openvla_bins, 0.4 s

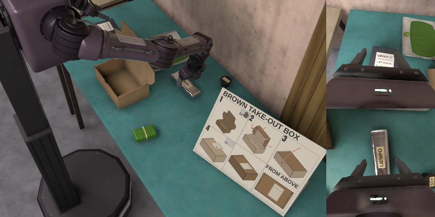R 111 -132 1675, -18 41 89, 83 -42 36, 84. L -307 -487 1854, 64 15 75, 50 66 -56, 82. Base. Camera 1254, 0 -64 -77

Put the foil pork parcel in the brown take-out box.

124 139 151 128 128 128 195 128 128 128 128 128 128 190 128 128 128
